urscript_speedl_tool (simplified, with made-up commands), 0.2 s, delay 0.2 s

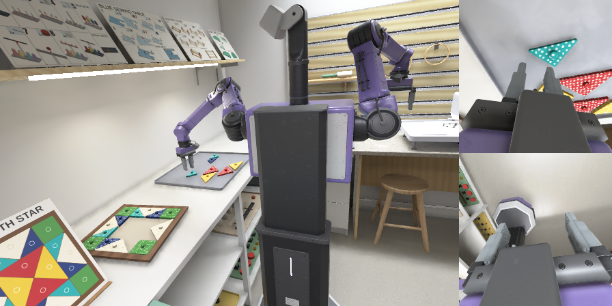R 709 241 1119, 0 100 0, 92 0 -40, 94. L -282 496 1310, 0 100 -1, 74 1 67, 32. Base. Camera 564, -3 32 95, 99 11 0

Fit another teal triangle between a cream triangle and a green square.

right: speedl(in_tool([0.000, 0.000, 0.000, 0.00, 0.00, 0.00]), a=5)
right: rq_move(0)
left: speedl(in_tool([0.012, 0.009, 0.011, 0.00, 0.00, 0.00]), a=5)
left: rq_move(169)
set_base([0.000, 0.000, 0.00])
